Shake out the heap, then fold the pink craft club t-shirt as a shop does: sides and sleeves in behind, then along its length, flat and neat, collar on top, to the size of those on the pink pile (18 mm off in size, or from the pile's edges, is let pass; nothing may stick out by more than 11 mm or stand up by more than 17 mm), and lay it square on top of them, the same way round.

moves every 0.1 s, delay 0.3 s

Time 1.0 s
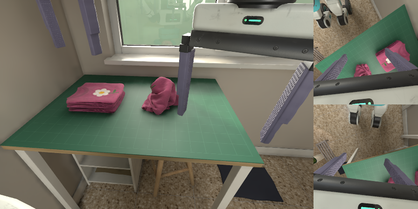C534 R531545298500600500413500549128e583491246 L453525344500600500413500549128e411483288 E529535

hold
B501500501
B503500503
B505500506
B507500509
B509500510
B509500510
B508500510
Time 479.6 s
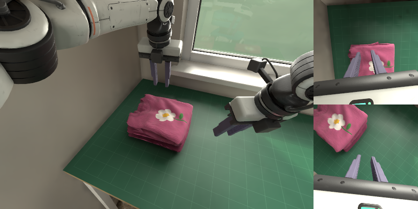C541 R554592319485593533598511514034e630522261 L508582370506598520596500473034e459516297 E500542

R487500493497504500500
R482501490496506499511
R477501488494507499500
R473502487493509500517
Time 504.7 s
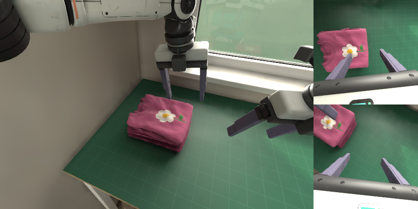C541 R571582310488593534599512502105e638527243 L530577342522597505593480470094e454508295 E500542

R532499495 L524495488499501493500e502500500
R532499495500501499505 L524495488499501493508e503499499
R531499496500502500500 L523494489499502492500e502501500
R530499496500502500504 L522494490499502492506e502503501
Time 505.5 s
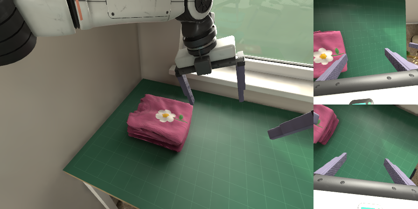C541 R597581306490593535599511498126e641541222 L550572332543590501585460467126e455509295 E500542

R505500499 L504499498500500499500
R502500500
hold
hold
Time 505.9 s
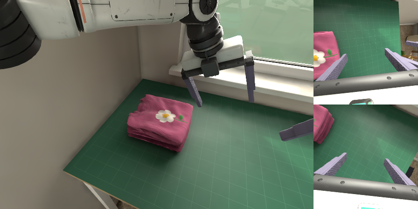C541 R602581306491593535599511498126e641543219 L553571330546589500584456467126e455510295 E500542

hold
hold
hold
hold
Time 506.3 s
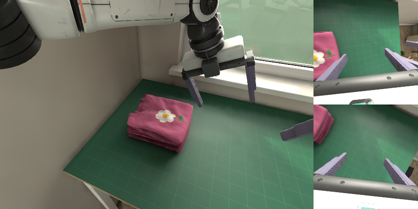C541 R602581306491593535599511497126e641543219 L553571330547588500583456467126e455510295 E500542

hold
hold
hold
hold
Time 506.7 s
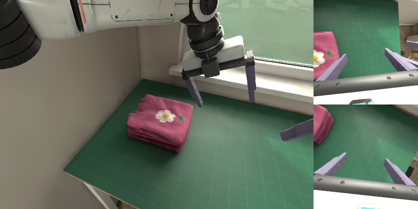C541 R602581306491593535599511497126e641543219 L553571330547588500583456467126e455510295 E500542

hold
hold
hold
hold
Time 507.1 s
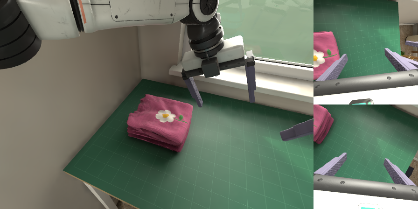C541 R602581306491593535599511497126e641543219 L553571330547588500583456467126e455510295 E500542

done
